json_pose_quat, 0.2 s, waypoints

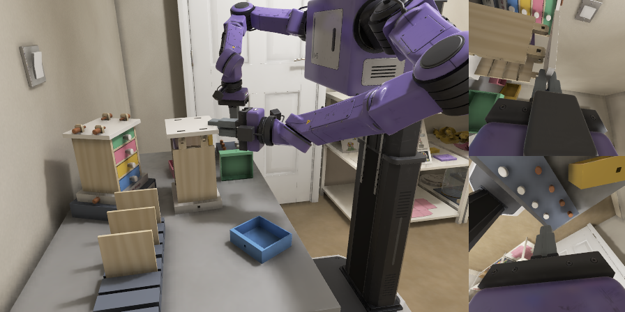R 365 -178 118, -8 -15 -98, 88 -48 0, 0. L 463 149 203, 86 -50 0, 0 0 100, 9. Base. Camera 520 936 428, -12 -92 -36, -99 14 -3
{"right": {"position": [0.365, -0.178, 0.118], "rotation": [0.045, 0.857, 0.508, -0.075], "gripper": 0.000}, "left": {"position": [0.463, 0.149, 0.203], "rotation": [0.612, 0.615, 0.351, 0.353], "gripper": 0.009}, "base": [0.000, 0.000, 0.000]}

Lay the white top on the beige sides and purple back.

{"right": {"position": [0.366, -0.178, 0.118], "rotation": [0.045, 0.858, 0.507, -0.074]}, "left": {"position": [0.464, 0.149, 0.195], "rotation": [0.611, 0.614, 0.353, 0.353], "gripper": 0.000}}
